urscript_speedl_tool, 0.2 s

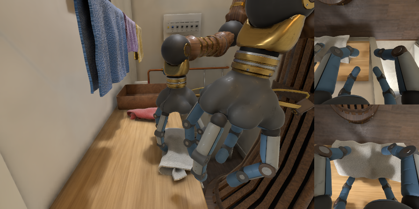R 59 302 467, 3 100 1, -67 3 -74, 118, tips 0 -68 179, 67 0 179, 0 69 179, -67 0 179. L 103 224 248, -22 97 1, 68 16 -72, 62, tips 0 41 179, 41 0 179, 0 -41 179, -41 0 179. Base. Camera 1202, -1 36 93, 100 3 0

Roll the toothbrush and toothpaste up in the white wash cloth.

speedl(in_tool([0.000, -0.002, -0.026, 0.03, -0.01, 0.04]), a=5) # right
rq_move(101) # right
set_thumb([0.000, -0.008, 0.002]) # right
set_index([0.012, 0.000, -0.001]) # right
set_middle([0.000, 0.004, 0.001]) # right
set_ring([-0.007, 0.000, -0.001]) # right
speedl(in_tool([0.020, -0.024, 0.021, -0.08, 0.05, 0.00]), a=5) # left
rq_move(170) # left
set_thumb([0.000, 0.010, 0.000]) # left
set_index([0.009, 0.000, 0.000]) # left
set_middle([0.000, -0.008, 0.000]) # left
set_ring([-0.010, 0.000, 0.000]) # left
set_base([0.000, 0.000, 0.00])
